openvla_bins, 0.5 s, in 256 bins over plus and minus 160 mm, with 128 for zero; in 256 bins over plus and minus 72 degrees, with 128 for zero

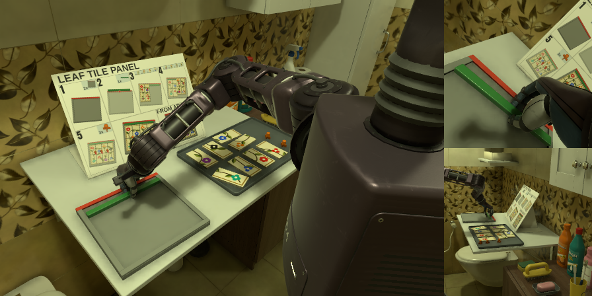R -244 117 802, -6 83 55, -69 -43 58, 10, tips 12 27 104, 20 50 105, 6 50 104, -9 36 47, -18 35 43. Base. Camera 577, 5 -83 -55

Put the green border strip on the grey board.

128 128 128 128 128 128 60 127 114 131 128 137 130 129 135 130 128 128 128 128 128 128 128 128 128
